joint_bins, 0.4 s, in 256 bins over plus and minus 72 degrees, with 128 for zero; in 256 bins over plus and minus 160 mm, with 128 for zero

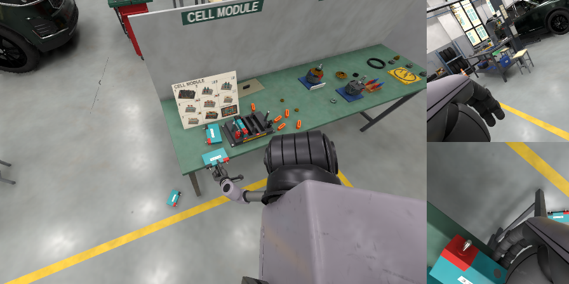R joints -30 6 72 -77 -41 -57, 220 -451 816, 54 -84 0, 0 0 -100, 44, tips 15 17 125, 23 76 125, 5 76 125, -11 40 66, -27 38 59. L joints -57 8 134 -1 -23 17, 229 275 985, 30 -14 -94, -95 -10 -29, 42, tips 15 -18 124, 23 -75 125, 5 -75 125, -13 -76 122, -34 -76 109. Torso joints 617. Base. Camera 173 -67 1715, 10 -51 -86, -98 -19 0

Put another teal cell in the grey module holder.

128 128 128 128 128 128 95 128 133 128 128 124 128 128 124 128 128 128 128 128 128 128 128 128 128 128 128 128 112 128 128 128 128 128 128 128 128 128 128 128 128 128 128 128 128 128 128 128
